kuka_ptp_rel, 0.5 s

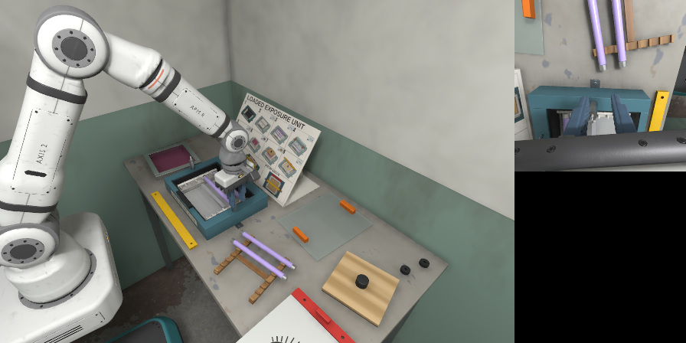R joints 2 26 113 0 40 -105, 542 -14 142, 1 0 -100, -97 -24 -1, 29. Torso joints 531. Base. Camera 273 -589 735, 40 68 -61, 86 -52 -1

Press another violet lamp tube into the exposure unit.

PTP_REL {A1 13.07, A2 5.07, A3 -3.01, A4 0.74, A5 -1.74, A6 -16.74}
